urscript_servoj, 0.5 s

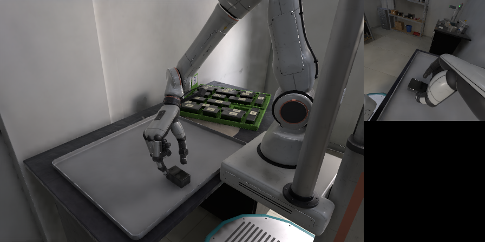R joints -22 11 133 37 65 -118, 298 276 63, -38 1 -93, 1 100 0, 35, tips 22 27 177, 22 106 178, 8 62 105, -14 57 94, -30 55 85. Torso joints 427. Camera -193 732 573, 62 -63 -46, -71 -70 0
servoj([-0.3788, 0.1974, 2.3188, 0.6511, 1.1309, -2.0668])
rq_move(189)
set_thumb([0.022, 0.027, 0.177])
set_index([0.022, 0.106, 0.178])
set_middle([0.008, 0.062, 0.105])
set_ring([-0.014, 0.057, 0.094])
set_little([-0.030, 0.055, 0.085])
set_torso([0.427])

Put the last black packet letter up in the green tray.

servoj([-0.3794, 0.2699, 2.3223, 0.7113, 1.0808, -2.1316])
set_ring([-0.014, 0.058, 0.093])
